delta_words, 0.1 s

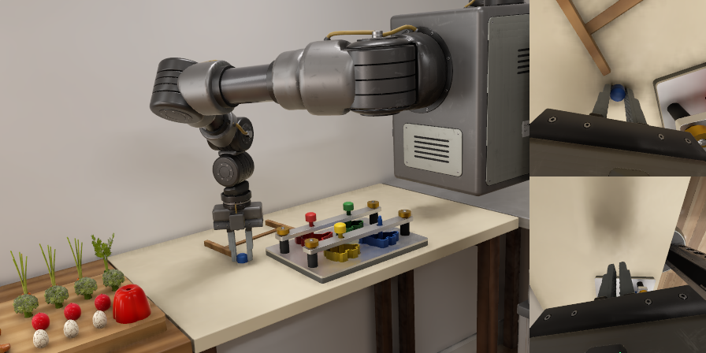R 365 355 1432, 0 100 0, 73 0 -68, 7. L -92 491 1238, 0 100 0, 100 0 -3, 25. Base. Camera 1347, -2 24 97, 100 8 0

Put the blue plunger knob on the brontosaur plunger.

R right 0 open 1 L right 0 close 6 B500500500
